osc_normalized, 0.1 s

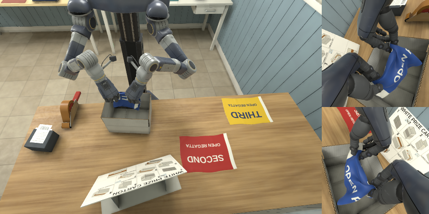R 471 13 1063, -21 -1 -98, 73 66 -16, 0, tips 16 40 125, 22 53 126, 4 51 125, -12 47 121, -28 49 109. L 468 111 1061, -21 0 -98, -76 63 16, 0, tips 16 -36 125, 21 -52 126, 4 -51 126, -13 -47 122, -28 -49 109. Base. Camera 959 259 1745, -54 0 -84, -5 100 3

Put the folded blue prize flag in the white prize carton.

[0.004, 0.000, -0.068, 0.000, 0.000, 0.000, 1.00, 0.000, 0.000, 0.000, 0.000, 0.000, 0.000, 0.000, 0.000, 0.000, 0.000, 0.000, 0.000, 0.000, 0.000, 0.000, 0.001, -0.003, -0.059, 0.000, 0.000, 0.000, 1.00, 0.000, 0.000, 0.000, 0.000, 0.000, 0.000, 0.000, 0.000, 0.000, 0.000, 0.000, 0.000, 0.000, 0.000, 0.000, 0.000, 0.000, 0.000]
